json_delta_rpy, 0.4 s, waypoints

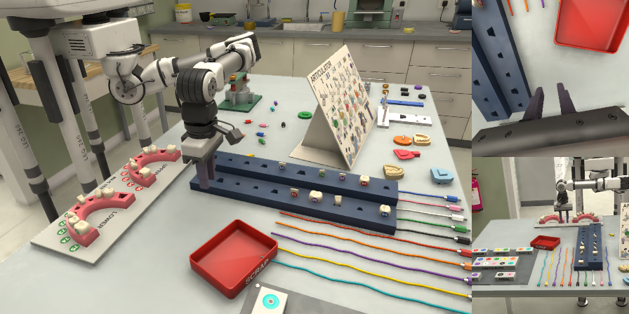R 605 -231 112, 0 1 -100, 2 -100 -1, 27. Base. Camera 904 -759 531, -34 79 -52, 93 37 -5

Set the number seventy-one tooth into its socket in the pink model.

{"arm": {"position": {"x": 122.4, "y": 93.0, "z": -0.5}, "rotation": {"roll": 0.2, "pitch": -0.2, "yaw": 5.3}}}
